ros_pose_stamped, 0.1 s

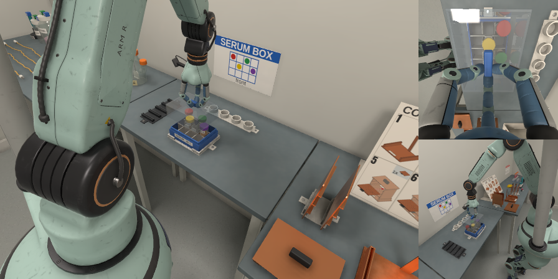R 381 227 164, -1 6 -100, 94 -34 -3, 10, tips 0 -14 146, 12 7 146, -9 5 145. Base. Camera -40 -302 601, 51 55 -67, 75 -66 3
pose: {position: {x: 0.3812, y: 0.2270, z: 0.1642}, orientation: {x: -0.818, y: -0.574, z: -0.012, w: 0.026}}
gripper: {position: 0.0096}
thumb: {thumb_x: 0.0000, thumb_y: -0.0139, thumb_z: 0.1460}
index: {index_x: 0.0116, index_y: 0.0072, index_z: 0.1459}
middle: {middle_x: -0.0094, middle_y: 0.0054, middle_z: 0.1450}
base: {forward: 0.0000, left: 0.0000, turn_left: 0.000}

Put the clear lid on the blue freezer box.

pose: {position: {x: 0.3816, y: 0.2242, z: 0.1562}, orientation: {x: -0.815, y: -0.578, z: -0.019, w: 0.038}}
gripper: {position: 0.0000}
thumb: {thumb_x: 0.0000, thumb_y: 0.0029, thumb_z: 0.1368}
index: {index_x: -0.0064, index_y: -0.0088, index_z: 0.1319}
middle: {middle_x: 0.0066, middle_y: -0.0036, middle_z: 0.1350}
base: {forward: 0.0000, left: 0.0001, turn_left: 0.000}
